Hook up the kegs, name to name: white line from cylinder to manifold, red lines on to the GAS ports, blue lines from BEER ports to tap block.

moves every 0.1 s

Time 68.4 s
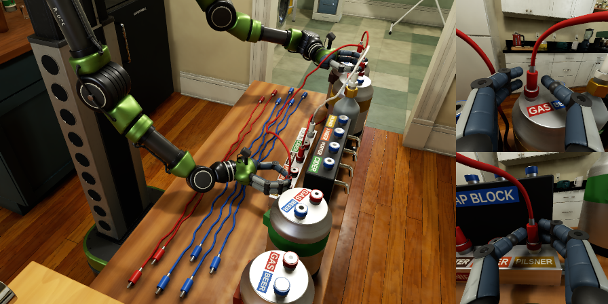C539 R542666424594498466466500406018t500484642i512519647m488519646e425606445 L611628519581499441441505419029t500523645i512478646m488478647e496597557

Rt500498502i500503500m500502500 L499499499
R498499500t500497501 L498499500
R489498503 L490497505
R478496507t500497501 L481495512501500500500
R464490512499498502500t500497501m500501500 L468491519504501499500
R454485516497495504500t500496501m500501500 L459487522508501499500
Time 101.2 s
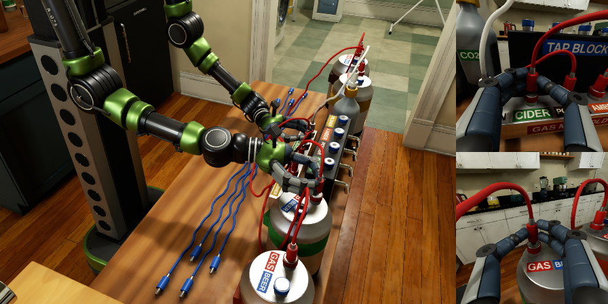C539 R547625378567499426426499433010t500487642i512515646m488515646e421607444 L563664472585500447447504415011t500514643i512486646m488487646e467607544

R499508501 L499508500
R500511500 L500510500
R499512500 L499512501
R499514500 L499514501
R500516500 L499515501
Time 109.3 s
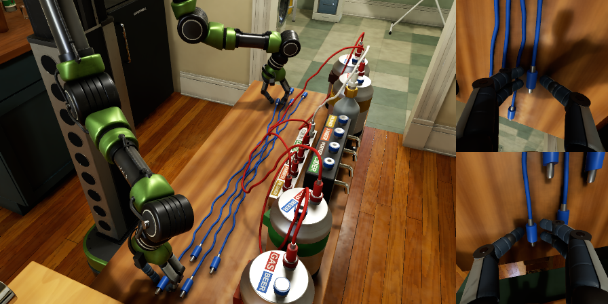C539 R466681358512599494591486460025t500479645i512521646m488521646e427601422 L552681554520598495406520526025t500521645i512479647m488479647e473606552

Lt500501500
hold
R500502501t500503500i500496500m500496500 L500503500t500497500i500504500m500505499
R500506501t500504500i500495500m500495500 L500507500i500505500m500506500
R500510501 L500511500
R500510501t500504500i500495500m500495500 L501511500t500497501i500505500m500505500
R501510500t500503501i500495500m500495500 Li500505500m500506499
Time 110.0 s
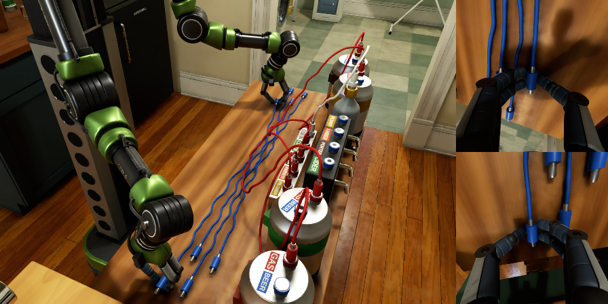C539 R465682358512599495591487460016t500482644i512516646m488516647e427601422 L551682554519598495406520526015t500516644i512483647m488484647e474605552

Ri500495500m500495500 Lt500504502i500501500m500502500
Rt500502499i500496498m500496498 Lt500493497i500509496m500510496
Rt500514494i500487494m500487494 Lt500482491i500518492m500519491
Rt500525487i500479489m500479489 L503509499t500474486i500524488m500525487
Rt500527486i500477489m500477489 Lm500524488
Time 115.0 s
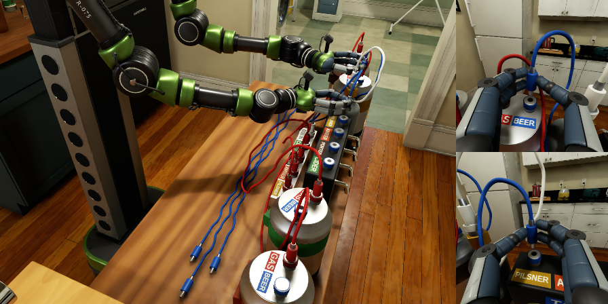C539 R585629462598500479479496402011t500486643i512514646m488514646e445600453 L607620505598500479479503402011t500514642i512485646m488486646e472606548

hold
hold
R499499500
hold
L498498500
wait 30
R497503499 L498503500
R496507499500499500500 L498507500499500500500
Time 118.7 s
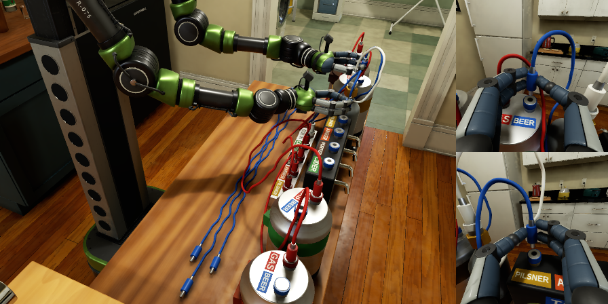C539 R585629462598500479479496402011t500486643i512514646m488514646e445600453 L607621505598500479479503402011t500514642i512485646m488486646e472606548

R496510499 L498510500
R497510499 L499510500
R498509499 L499510500
R498509499 L499509500
R498507500
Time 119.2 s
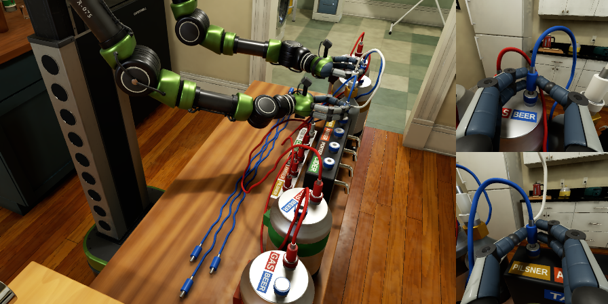C539 R585633462598500480480496402011t500486643i512514646m488514646e446599452 L607625505598500479479503402011t500514642i512485646m488486646e472606548

R498504500 L499504499
Rt500520491i500481492m500481492 L499503499
Rt500523489i500479490m500479490 L499503499500500501500
Rt500525487i500477489m500477489
hold
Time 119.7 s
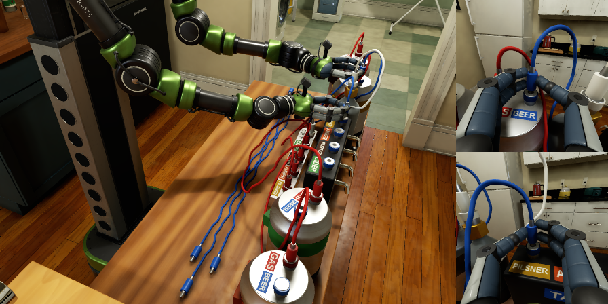C539 R584633462598500480480496402011t500486643i512514646m488514646e447599453 L607625505598500479479503402011t500514642i512485646m488486646e473606548

hold
hold
R498505500 L499503500
R498508500 L499506500
R499511500 L499509500
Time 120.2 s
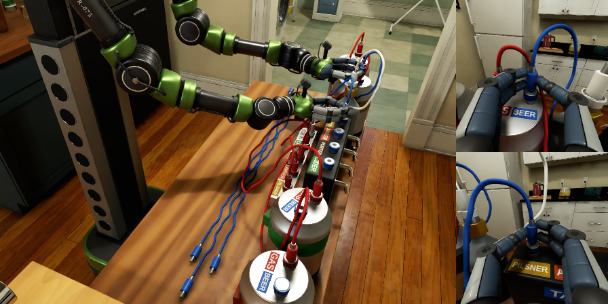C539 R584634462598500480480496402011t500486642i512514646m488514646e447599453 L607626505598500479479503402011t500514642i512485646m488486646e473606548

R499512500 L499512500
R499514500 L499514500
R499515499 L500516500
R499515499
L500512499
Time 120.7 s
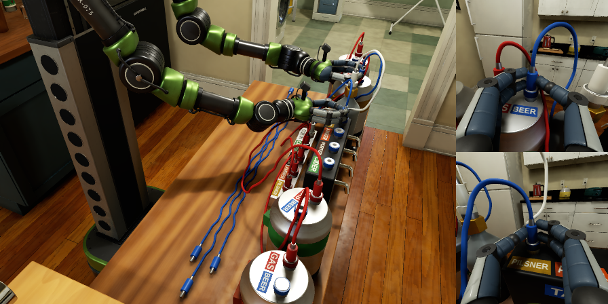C539 R584636462598498480480496402011t500486642i512514646m488514646e450597453 L607627505598499479479503402011t500514642i512485646m488486646e475605548

hold
hold
hold
R499505500500500501500 L499506500500500501500
R498500500500500500500 L498501500t500477488
R498499500t500517492i500483492m500484492 L498500500500500500500t500484493i500516493m500517492
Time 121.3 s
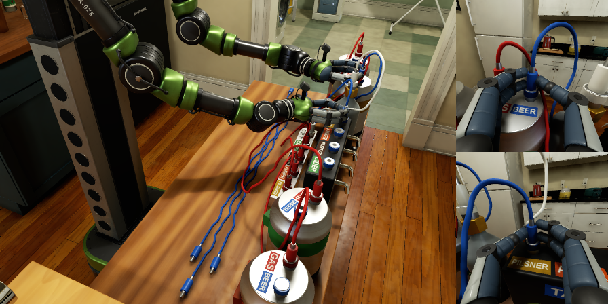C539 R584636462598498480480496402011t500486642i512514646m488514646e450598453 L607627505598499479480503402011t500514642i512485646m488486646e474605548

Rt500503500i500497498m500497498 Lt500498500i500503498m500503498
R498499500t500492503i500507500m500507500 Lt500508503i500494500m500493500
Rt500490503i500508500m500508500 Lt500510504i500492501m500492501
Rt500490503i500508501m500508501 Lt500511504i500492501m500492501
Rt500494501i500504500m500505500 Lt500508503i500496501
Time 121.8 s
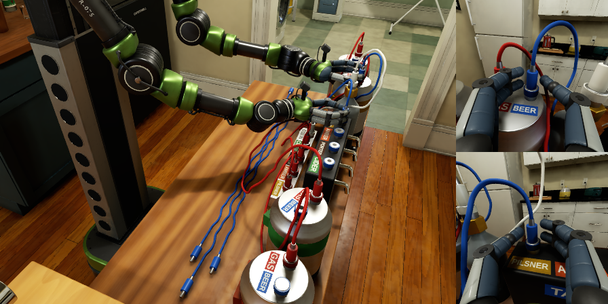C539 R584636462598498480480496402028t500477646i512522647m488522646e448599453 L607628505598499479479503402028t500523646i512478647m488478647e473606548

Rt500499500i500501500m500501500 Lt500506501i500499500m500498500
hold
Lm500501500
hold
Lt500501500
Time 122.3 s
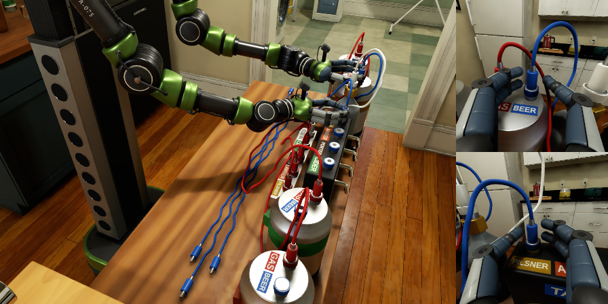C539 R584636462598498480480496402028t500477645i512522646m488522646e448599453 L607628505598499479479503402032t500526646i512478647m488478647e473606548

R498499500 L498499499t500499500
R490498501 L490497501
R479495504500499500500 L479495504
R466489508499497500500 L466490509502501500500t500499500
R457483512498496501500 L456485514505502500500
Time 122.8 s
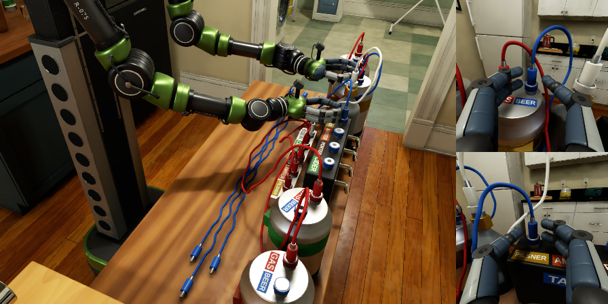C539 R578635464598499482482496402028t500477645i512522646m488522646e442601453 L600626507598499479479504402030t500525646i512478647m488478647e468607549

R451477515496494501500 L451482519508503500500t500498500
R449474514495493502500 L449482522511504500500
R446474512492492504500 L449483525514505501500
R444475509491491505500 L448484526517507502500
R437477504488490508500 L445486530521508503500
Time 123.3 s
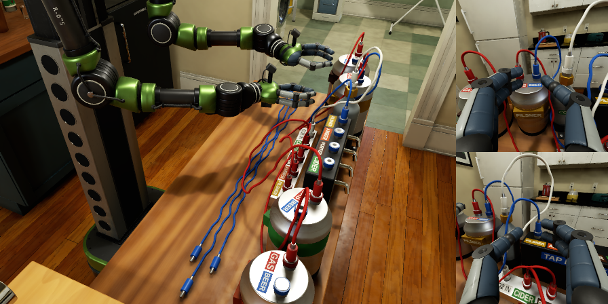C539 R558625469600502492493487401028t500477645i512522646m488522646e418608452 L581620516596504472472520406029t500523646i512478647m488478647e448608552

R431480497485490510500m500501500 L442488534524509504500t500499500i500501500m500501500
R426486485482490513500t500504499i500497500m500498500 L443492540527509505500
R424492473480492516500t500501500i500499500m500499500 L446496545528509506500
R426498462480493518500t500505498i500496499m500496499 L454502549528509506500i500501500
R429502454480494519500t500499500i500500501m500500501 L462507551526509506500
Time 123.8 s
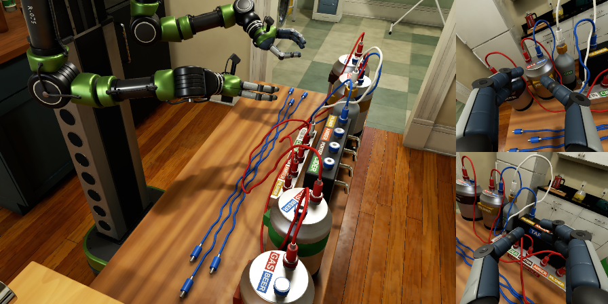C539 R530621462598521502510464407023t500480645i512520646m488520646e393607452 L560618532591522465459549423027t500522646i512479647m488479647e433607549

R432506449480494519500i500500501 L470512552525509506500
R434508447481494518500t500498501i500501500 L476516552524510506500
R436511445481494518500 L481519552523510507500
R438514444481495518500 L485522552523510507500
R441517442481495518500 L489526550522510508500
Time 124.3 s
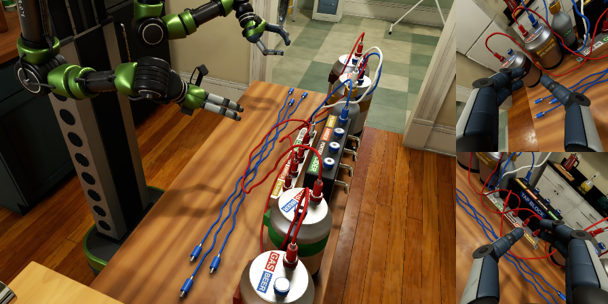C539 R504625441590544501528445421026t500478645i512521646m488521647e382605461 L551625552584540464446566448026t500522646i512479647m488479647e436607545

R444520441482496518500 L493529548522510508500
R448523439482496518500 L498532545522511509500
R450527438483496518500 L503534542523512510500
R453530438484496519500 L507536538523513511500
R455534438484495519500 L511539534524514513500
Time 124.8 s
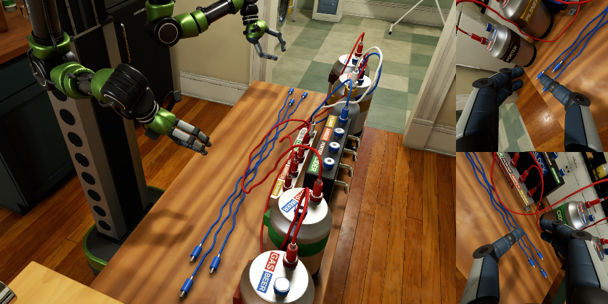C539 R484635416577563493546437437026t500478645i512521646m488521647e387605468 L551639569572561467432570478026t500522646i512479647m488479647e447608550

R460539438484494521500 L515542528524515515500
R466544438485493522500 L519545522525516518500
R477550439486492524500 L523547515525517520500
R488554440488490525500 L527548510525518523500
R504556445491489527500 L529546505524518524500
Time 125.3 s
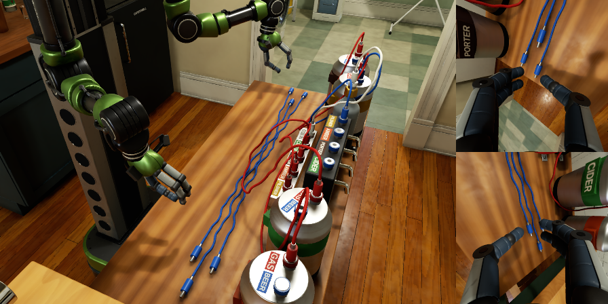C539 R473654393556581486569444454026t500478645i512521646m488521647e398608461 L559658577547585477415551516026t500522646i512479647m488479647e464607557

R516554451493489526500 L528542502522517524500
R522547464496491522500 L522535500518513520500
R520537476497493517500 L515528499513510515500
R512523488 L507518499508506509500
R505512495
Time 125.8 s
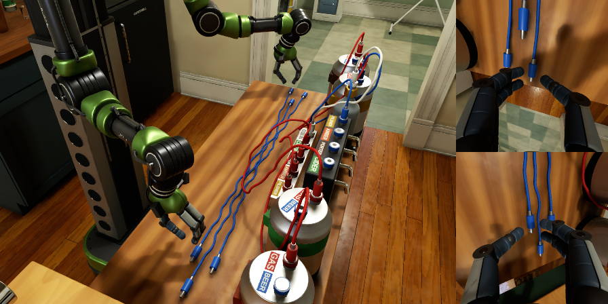C539 R479670380536592486586462465026t500478645i512521646m488521647e413608444 L566671577523597490411525538026t500522646i512479647m488479647e484602559

hold
hold
hold
hold
hold
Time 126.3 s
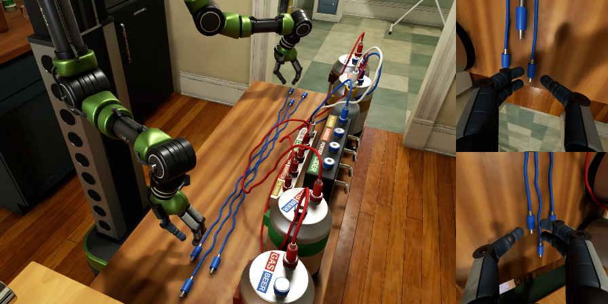C539 R479671380535593486586462465026t500478645i512521646m488521647e414608443 L566671577522597490411524539026t500522646i512479647m488479647e485602559

hold
hold
R499500500
hold
hold
hold
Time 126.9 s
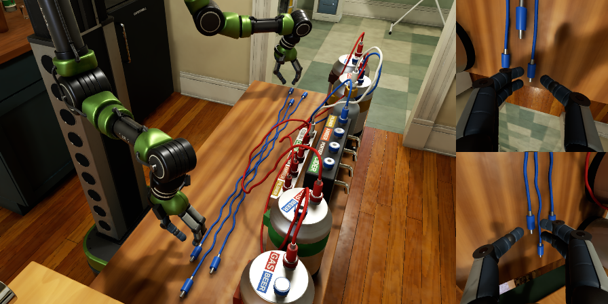C539 R479671380535593486586462465026t500478645i512521646m488521647e414608443 L566671577522597490411524538026t500522646i512479647m488479647e485602559

R505506498502501505500 L504506499502500504500
R509513496503501509500 L507513497503499507500
R512517495504502511500 L509517496503499508500
R511517496504501511500 L508518496503500507500
R507515498504501510500 L504515498
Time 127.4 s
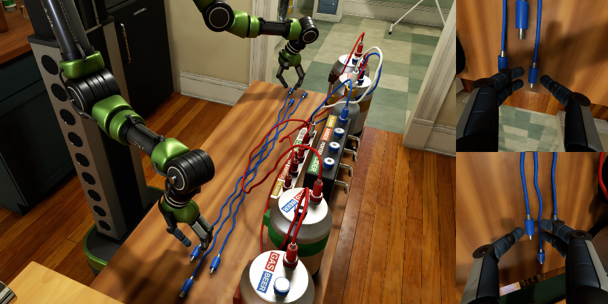C539 R483677379524597490589474463026t500478645i512521646m488521647e421606437 L569677576514599494409515539026t500522646i512479647m488479647e493598559

R503513499503501507500 L501513499
R500512500502500504500 L499512500
R499512500501500502500 L499511500
L499508500
hold
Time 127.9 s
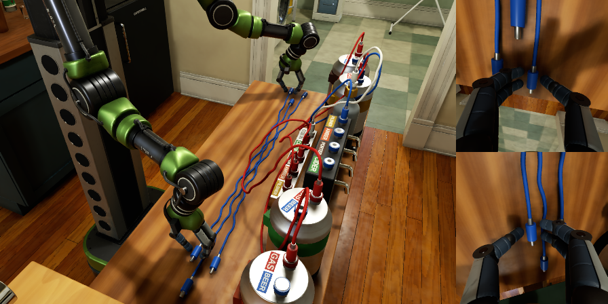C539 R483681379519598492590479462026t500478645i512521646m488521647e426605433 L569681576513599494409514539026t500522646i512479647m488479647e497596559

hold
hold
L500502500500500500500t500501500
hold
Rt500499501
R499502500t500503501i500497501m500495500 L499502500t500496500i500504500m500505500
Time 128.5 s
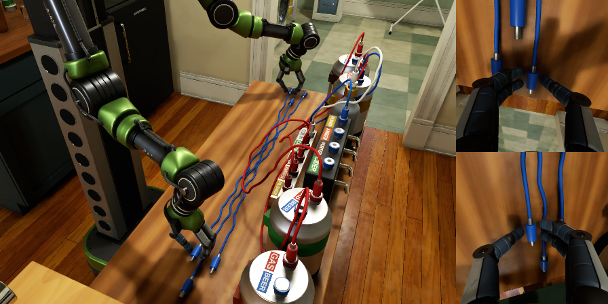C539 R483681379519598492590480462026t500478645i512521646m488521647e426604433 L569681576512599495409513539026t500522645i512479647m488479647e497596559

R499507500t500504500i500496500m500494499 L499506500i500505500m500506500
R499512500t500505500m500494499 L499510499
R500512500t500505500i500495500m500494500 L500510499t500496501i500505500m500506500
R501511500i500495500m500495500 Lt500497501i500505500m500506500
Rt500497501i500501500m500499500 Lt500500501i500505500
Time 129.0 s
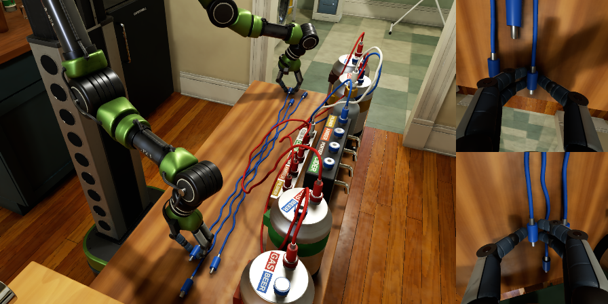C539 R482682379518598492590480462014t500485644i512517647m488516647e426604432 L568682577512599495409513539015t500517645i512484647m488485647e498595559

Rt500507498i500492497m500491496 Lt500497499i500505498m500505498
Rt500518491i500482492m500482491 Lt500485493i500513494m500514493
Rt500526486i500475489m500475488 Lt500474486i500521489m500522488
Lt500472485i500523488m500524487
Li500522489m500523488
